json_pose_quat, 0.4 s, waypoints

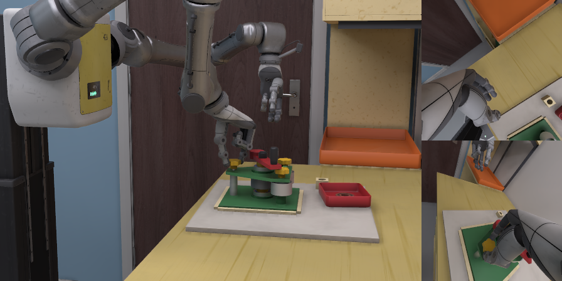R 478 -9 112, 0 3 -100, 75 66 2, 16, tips 15 26 134, 17 68 135, 7 48 67, -12 46 60. L 547 289 188, 0 -71 -71, 0 -71 71, 30, tips 15 -27 135, 26 -74 136, 7 -74 135, -11 -43 71. Base. Camera 676 -1394 411, -18 97 -18, 98 18 0
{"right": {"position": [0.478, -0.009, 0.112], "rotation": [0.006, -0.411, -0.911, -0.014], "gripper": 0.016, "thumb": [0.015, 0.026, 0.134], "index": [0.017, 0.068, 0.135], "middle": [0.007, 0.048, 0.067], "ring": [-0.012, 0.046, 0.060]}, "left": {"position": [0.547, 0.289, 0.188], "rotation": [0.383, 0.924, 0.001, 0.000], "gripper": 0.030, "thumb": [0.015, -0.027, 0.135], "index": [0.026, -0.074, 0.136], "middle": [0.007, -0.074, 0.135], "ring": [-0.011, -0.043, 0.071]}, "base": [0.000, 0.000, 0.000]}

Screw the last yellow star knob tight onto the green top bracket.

{"right": {"position": [0.478, -0.012, 0.111], "rotation": [-0.007, -0.630, -0.776, -0.008], "gripper": 0.000, "thumb": [0.016, 0.046, 0.129], "index": [0.019, 0.054, 0.130]}, "left": {"rotation": [0.388, 0.922, 0.002, 0.002], "thumb": [0.015, -0.028, 0.135], "ring": [-0.011, -0.044, 0.070]}, "base": [0.000, 0.001, 0.000]}
